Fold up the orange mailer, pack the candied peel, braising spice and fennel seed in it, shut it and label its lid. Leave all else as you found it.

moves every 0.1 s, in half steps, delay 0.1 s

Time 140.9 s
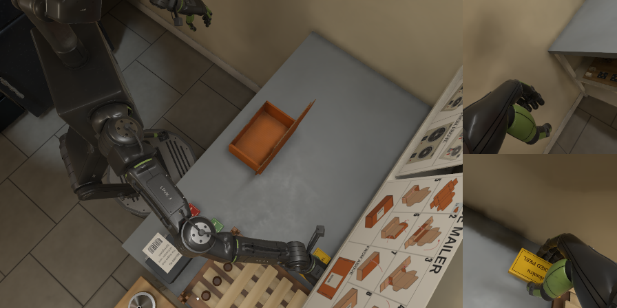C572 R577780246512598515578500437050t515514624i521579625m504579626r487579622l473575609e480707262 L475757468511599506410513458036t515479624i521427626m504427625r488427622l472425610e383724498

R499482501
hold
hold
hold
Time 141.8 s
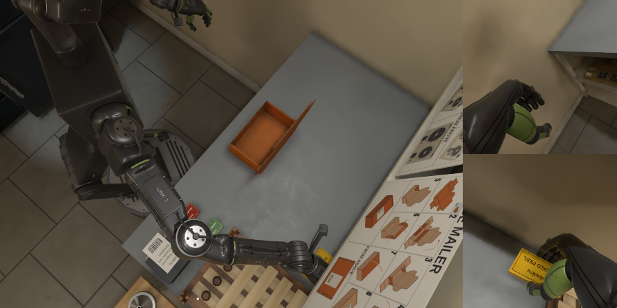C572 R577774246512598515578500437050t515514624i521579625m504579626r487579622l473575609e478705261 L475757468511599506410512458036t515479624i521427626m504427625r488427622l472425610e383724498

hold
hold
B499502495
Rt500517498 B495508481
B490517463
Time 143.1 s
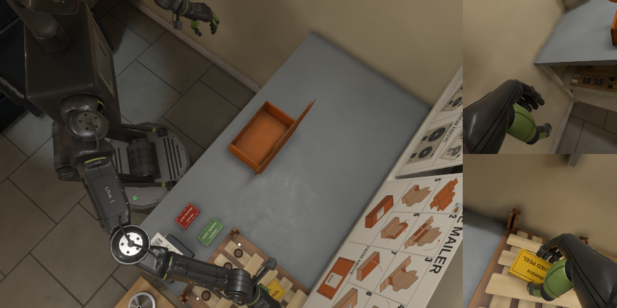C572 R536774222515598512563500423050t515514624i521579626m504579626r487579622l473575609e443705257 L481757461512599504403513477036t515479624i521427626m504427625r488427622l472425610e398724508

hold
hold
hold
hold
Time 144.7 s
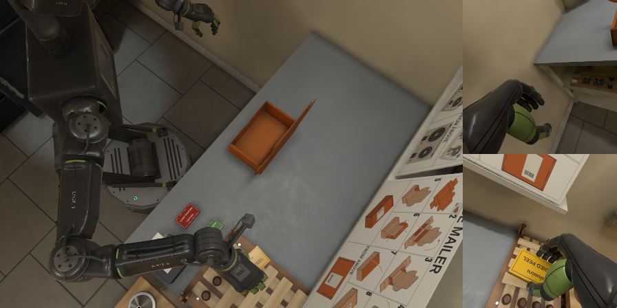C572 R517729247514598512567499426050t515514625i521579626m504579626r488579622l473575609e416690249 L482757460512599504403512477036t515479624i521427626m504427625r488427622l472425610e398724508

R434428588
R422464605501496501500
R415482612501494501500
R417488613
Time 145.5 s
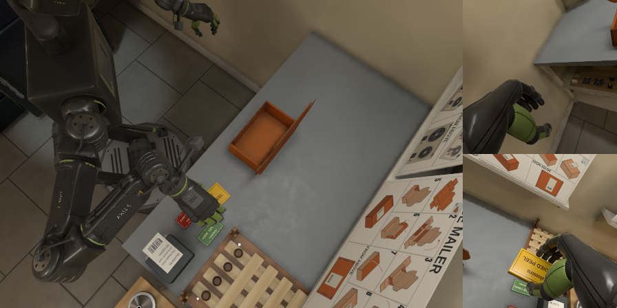C572 R490715289514598513571499430050t515514625i521579626m504579626r488579622l473575609e412689249 L481757460512599504403513477036t515479624i521427626m504427625r488427622l472425610e398724508

R562576602501496501500
R563576600500496500500
R560574600500496500500e626558554
R560572600500496500500t500517497i500493499m500492498l500498500
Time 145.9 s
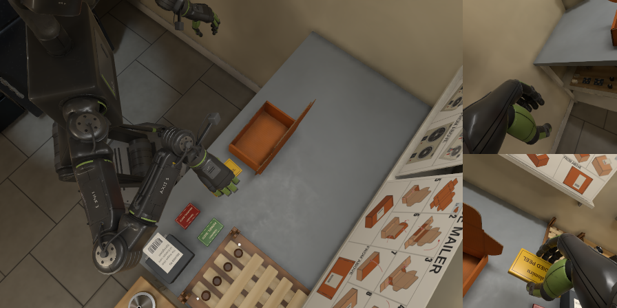C572 R501730310513598514574500433049t515515625i521576625m504580626r488579622l473575609e441699255 L482757460512599504403512477036t515479624i521427626m504427625r488427622l472425610e398724508

R560570600501496499500t499514498i500496500
R559574599501496499500t499512498i500497500m500492498l500498500
R560574597501496499500t499510499i500498500m500493499
R560574597500496500500t499509499i500499500r500498499
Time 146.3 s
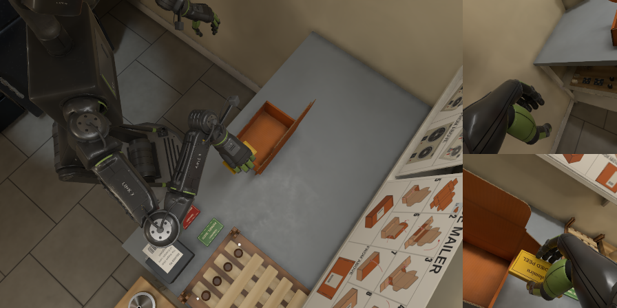C572 R516748335512598515576501435047t515515624i521574625m504580626r488580622l473573609e466715275 L482757461512599504403512477036t515479624i521427626m504427625r488427622l472425610e398725508

R560574597499496499500t498508499m500494499
R560574597500496497500t498507499i500501500
R568574586501496499500r501499500e537534590
R573580571t499506500e528528585
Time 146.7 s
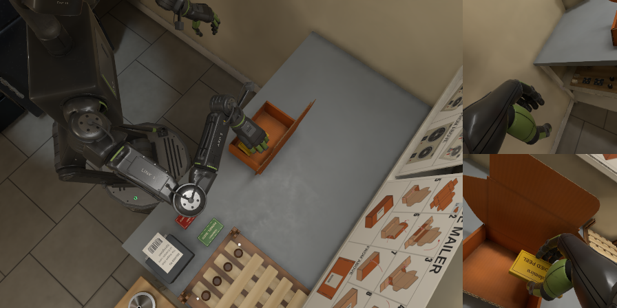C572 R528763353511598514578500437048t515515624i521574626m503580626r487580621l473573609e475722291 L482757461512599504403512477036t515479624i521427626m504427625r488427622l472425610e398724508

R555600544t499507499e510536563
R528618517t499508499i500499500m501494498r500499500e492548539
R510600498t499509499e487540518
R501566493
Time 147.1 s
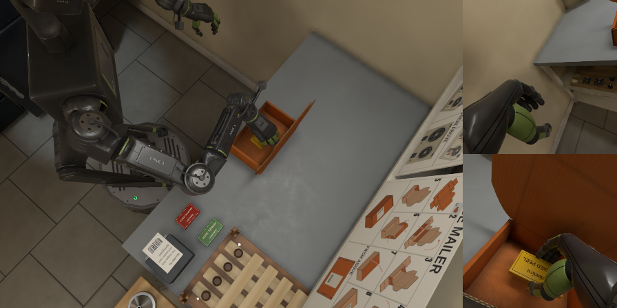C572 R539784365511598515578501438048t515514624i521575625m503580626r488580622l473573609e478730305 L482758461512599504403512477036t515479624i521427626m504427625r488427622l472425610e398724508

R498532493t499509499m500493499
Rt501508499i500497499m500496500l500499500
R498512496t501507499
hold
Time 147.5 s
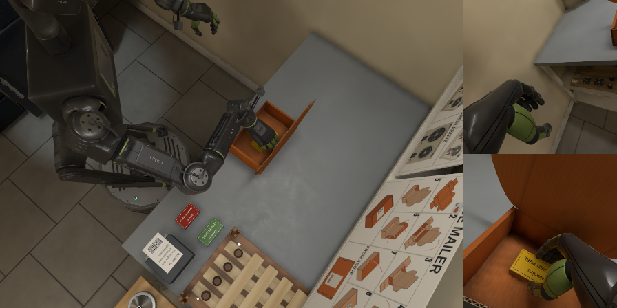C572 R539792364513598515578499438046t514516624i521574625m504578625r488579622l473573609e476734306 L481757461512599504403513477036t515479624i521427626m504427625r488427622l472425610e398724508

Rt501507499i500499500
hold
Rt501508499
L500498494
hold
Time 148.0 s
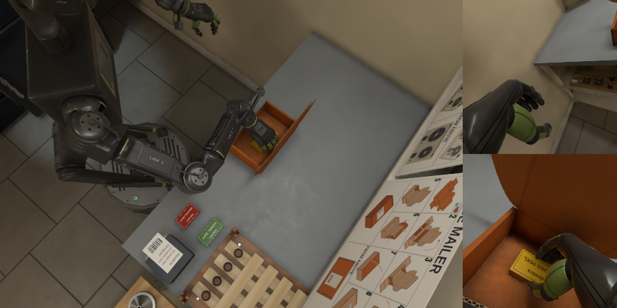C572 R539792364513598514578499438045t515515624i521572625m504577624r488579622l473572609e476734306 L481757461512599504403513477036t515479624i521427626m504427625r488427622l472425610e398724508

hold
hold
R500498497500500500500
hold
R500500497
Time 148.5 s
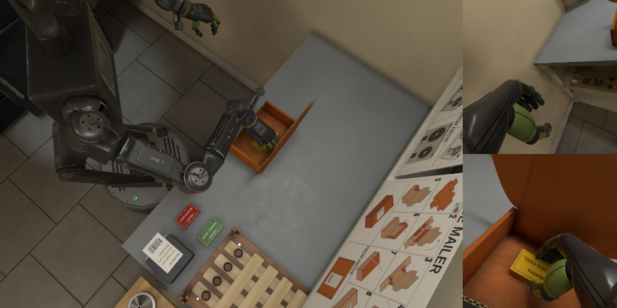C572 R539792365514598514578498438044t515516624i521572625m504578625r488579622l473572609e476734306 L482758460512599504403512477036t515479624i521427626m504427625r488427622l472425610e399725507

hold
hold
R499498499500500500500
hold
hold
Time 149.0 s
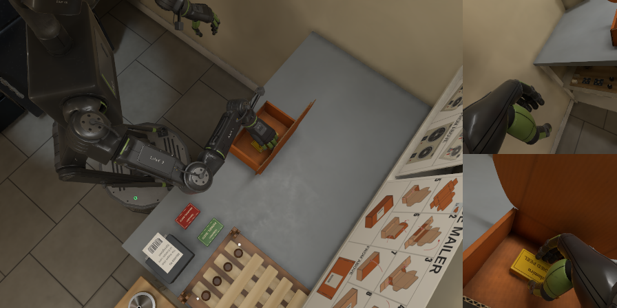C572 R539792365514598514578498438044t515517624i521572625m504578625r488579622l473572609e477734307 L482757460512599504403513477036t515479624i521427626m504427625r488427622l472425610e399725508

hold
R499498499
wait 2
Rt500505500i500499500m500494499
hold
Rt500503500m500497500
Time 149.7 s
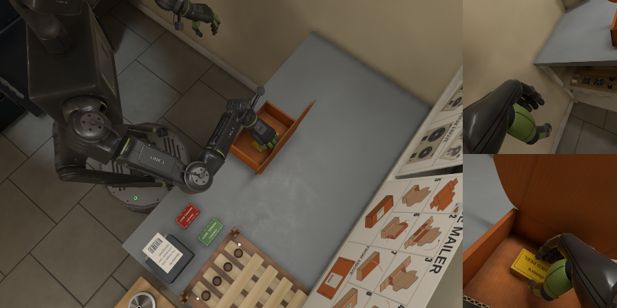C572 R540792365513598514578498438043t515517624i521572625m504578625r488579622l473572609e477734307 L482757460512599504403512477036t515479624i521427626m504427625r488427622l472425610e399725508

Rt500500499i500501500m500501500
Rt500498500i500503500m500503500r500502500l500502500
Rt500496500i500505500m500505500r500505500l500505500
Rt500490500i500513500m500511500r500511500l500514500
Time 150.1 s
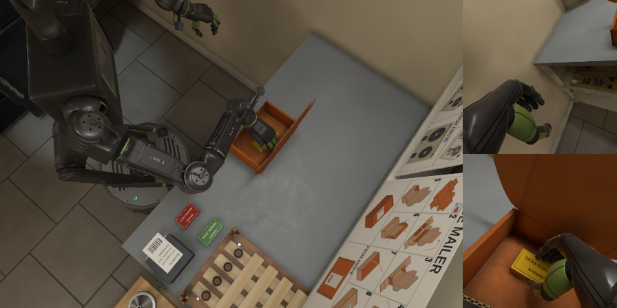C572 R539791365513598514578498438045t515516624i521572625m504579625r488580622l473572609e477734307 L482757460512599504403512477036t515479624i521427626m504427625r488427622l472425610e399725508

Ri500513501m500507500r500507500l500513500
Rt500494500l500509500
Ri500504500
Rl500503499
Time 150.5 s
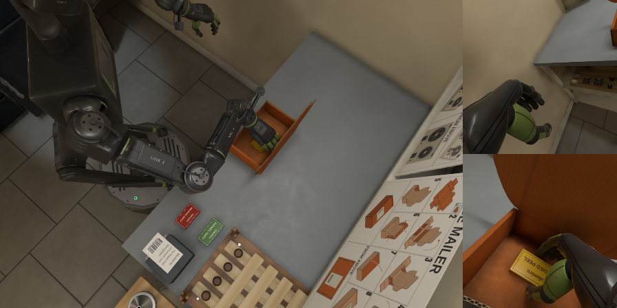C572 R540792365513598514578498438065t515507624i521586626m504588626r488588622l473588610e477734307 L482757460512599504403512477036t515479624i521427626m504427625r488427622l472425610e399725508

hold
hold
hold
R497482497501500501500
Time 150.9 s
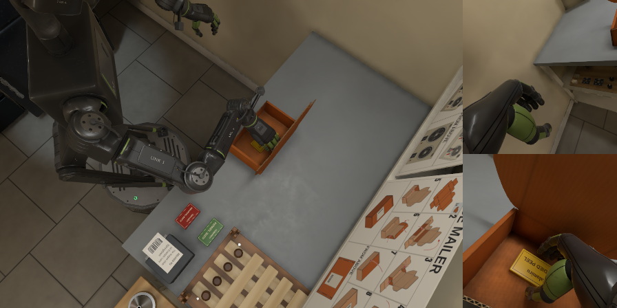C572 R540792365513598514578498438067t515506624i521587625m504588626r488588622l473587610e477734307 L482757460512599504403512477036t515479624i521427626m504427625r488427622l472425610e399725508

R494454495503500503500
R487420496495500509500
R479390500478500518500
R466392499473488518500e529442513
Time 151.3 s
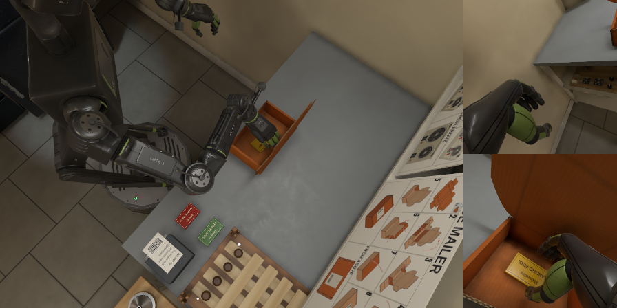C572 R538780364509599511578500438067t515506624i521587625m504588626r488588622l473587610e478730305 L482757460512599504403512477036t515479624i521427626m504427625r488427622l472425610e399725508

R450422484479466508500
R437454468489450498500
R431466460495440493500
R430472458497438492500
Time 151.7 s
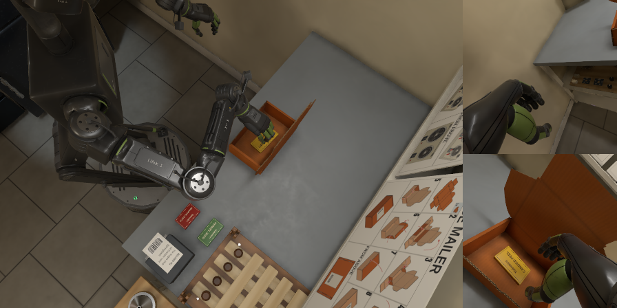C572 R527765360505600499592495461067t515506624i521587625m504588626r488588622l473587610e479721299 L482758461512599504403512477036t515479624i521427626m504427625r488427622l472425610e399725508

R430474461497438492500
R432472465498436493500e432462396 L500498500
R433470464500436492500e421454402
R446476470498452493500e434462427
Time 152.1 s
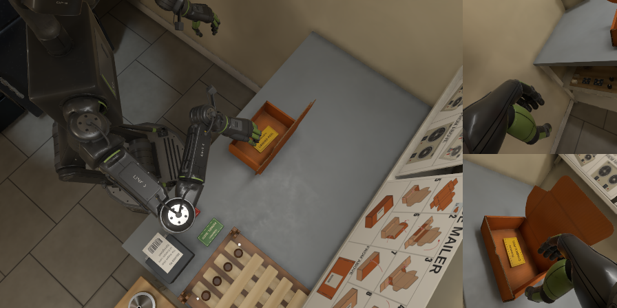C572 R511758351512599502598487513067t515506624i521587625m504588626r488588622l473587610e463713271 L482757460512599504403512477036t515479624i521427626m504427625r488427622l472425610e399725508

R472488486500476497500
R494496497
hold
hold
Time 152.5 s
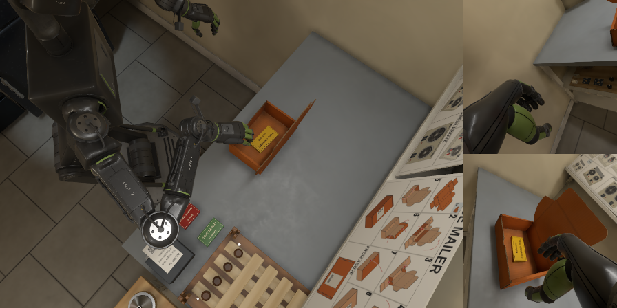C572 R508757349514599503596486523067t515506624i521587625m504588626r488588622l473587610e458710267 L482757460512599504403512477036t515479624i521427626m504427625r488427622l472425610e399725507

hold
hold
R498500496 L494496500
hold
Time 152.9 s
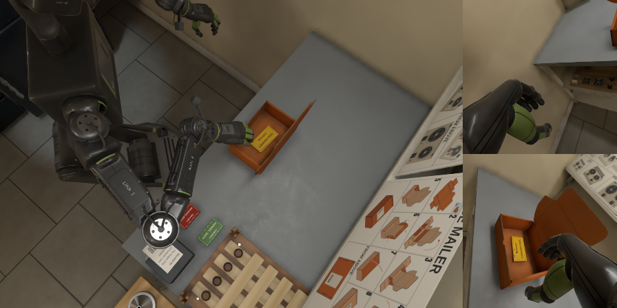C572 R508757349513599503596486523067t515506624i521587625m504588626r488588622l473587610e458710267 L482757460512599504403513477036t515479624i521427626m504427625r488427622l472425610e399725508

hold
hold
B500501498
B502505491
B503510481
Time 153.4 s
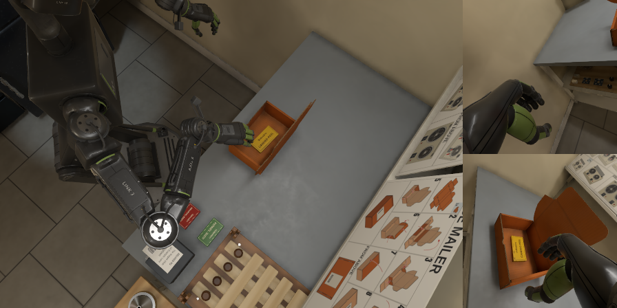C572 R508757349513599503596486523067t515506624i521587625m504588626r488588622l473587610e458710266 L482757460512599504403512478036t515479624i521427626m504427625r488427622l472425610e399724508

B505515470
B507519460
B509523452
B510527444
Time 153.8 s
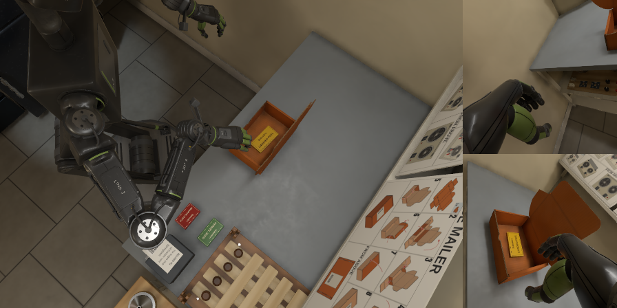C572 R506757345514599502598486515067t515506624i521587625m504588626r488588622l473587610e449710267 L489757458512599503402513486036t515479624i521427626m504427625r488427622l472425610e410724512

B512531436
B514534430
B515537425
B515538422
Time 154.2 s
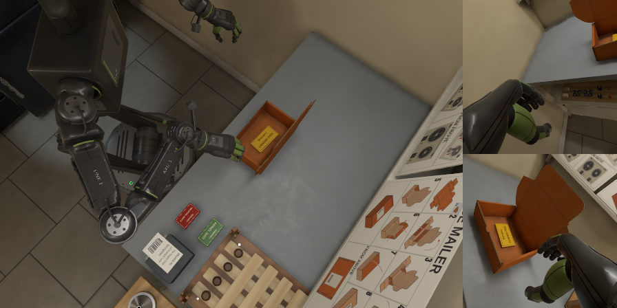C572 R499757336514599499599486493067t515506624i521587625m504588626r488588622l473587610e424710273 L506757450513599500401513507036t515479624i521427626m504427625r488427622l472425610e445724521

R499498501 B515539419
B516539419
B516539419
B516539420
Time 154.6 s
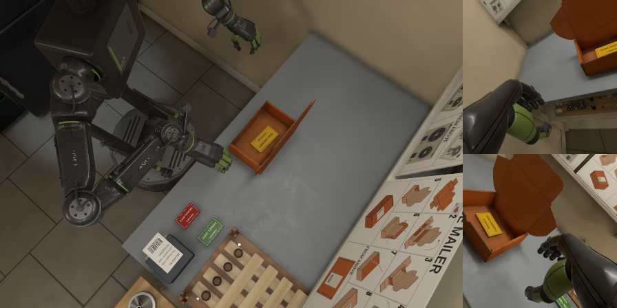C572 R490757329513599496595486473067t515506624i521587625m504588626r488588622l473587610e406710282 L521757440512599498405512527036t515479624i521427626m504427625r488427622l472425610e472724521

B515537424
B514535428
B512532434
B511529440
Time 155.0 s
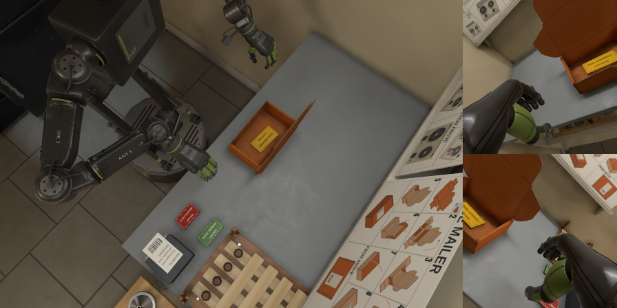C572 R478757324512599493585486450067t515506624i521587625m504588626r488588622l473587610e383710301 L537757422511599495415512551036t515479624i521427626m504427625r488427622l472425610e512724513

B510525448
B508521457
B506517466
B504512476
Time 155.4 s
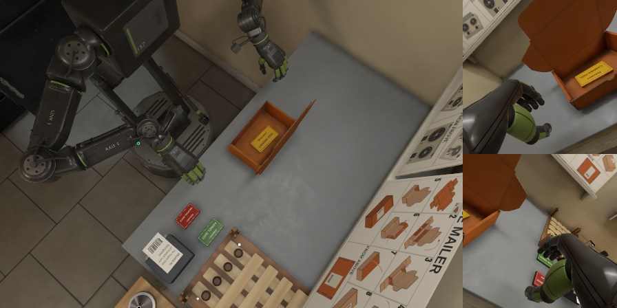C572 R471757322511599491577486438067t515506624i521587625m504588626r488588622l473587610e374710312 L543757411510599493423512563036t515479624i521427626m504427625r488427622l472425610e531724505

B502507486
hold
hold
hold
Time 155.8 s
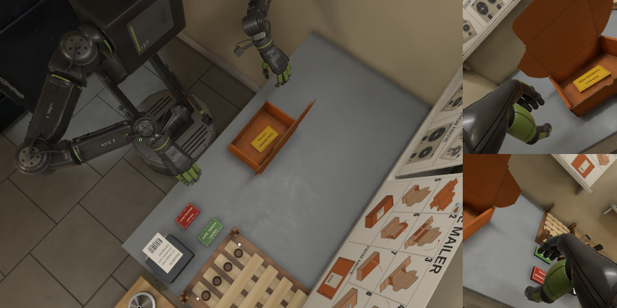C572 R469757321510599491575486435067t515506624i521587625m504588626r488588622l473587610e373710314 L544757408510599493425512565036t515479624i521427626m504427625r488427622l472425610e534724503

hold
hold
hold
hold
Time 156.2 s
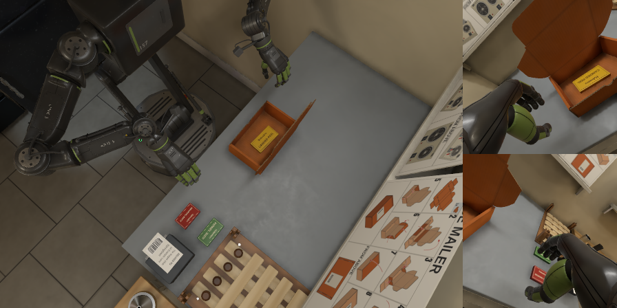C572 R469757321510599491575486435067t515506624i521587625m504588626r488588622l473587610e373710314 L544757408510599493425512565036t515479624i521427626m504427625r488427622l472425610e534724503

hold
R496520459503498503500t500497500i500503500m500502499r500502500l499505498
R496542415506496508500t500488500i500512500m500512499r500511500l500509497
R493554394508496510500m500512500
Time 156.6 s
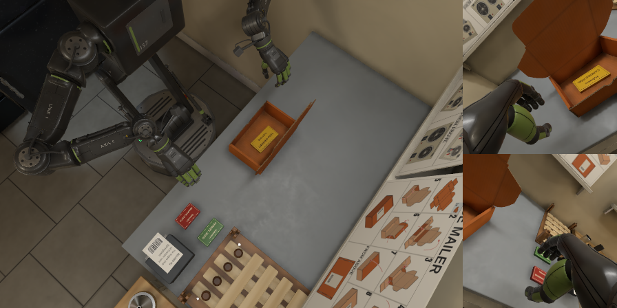C572 R469759318510599492575487436068t515506624i521588625m504588625r488589622l473588610e372710314 L544757408510599493425513565036t515479624i521427626m504427625r488427622l472425610e534724503

R495554395508496510500r500508500
R493552397508498510500l499507497
R495548404507498507500
R495528439504498504500
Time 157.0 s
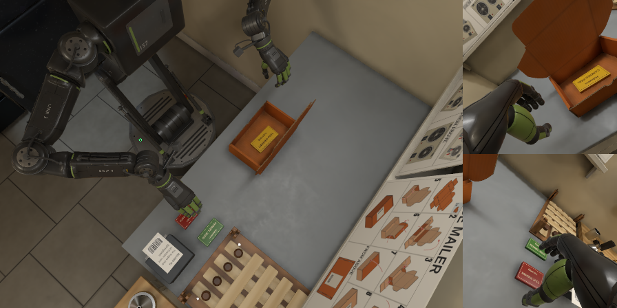C572 R468772294501600499578499437091t515494624i521599625m504600625r488600622l473598606e372711314 L544757408510599493425512565036t515479624i521427626m504427625r488427622l472425610e534724503

hold
hold
R499498504
hold
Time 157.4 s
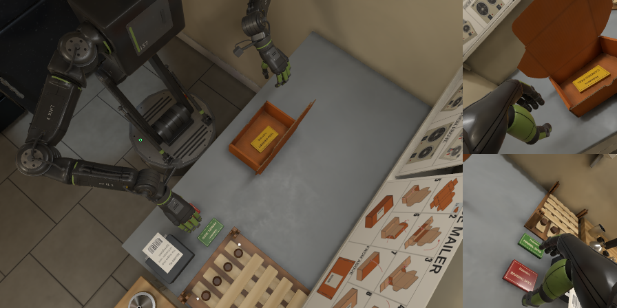C572 R467775288500600501578500438091t515494624i521599625m504600625r488600622l473600604e373712314 L544757408510599493425512565036t515479624i521427626m504427625r488427622l472425610e534724503

hold
L500500500
R501500501 L501500501
hold
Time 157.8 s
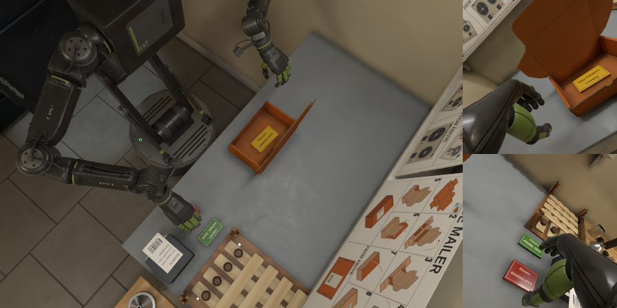C572 R467775289500600500578500438091t515494624i521599625m504600625r488600622l473600604e373712314 L544757408510599493425512565036t515479624i521427626m504427625r488427622l472425610e534724503

hold
L499498501
hold
R499514501t500513500i500487500m500488500r500489500l500490504
R499544501
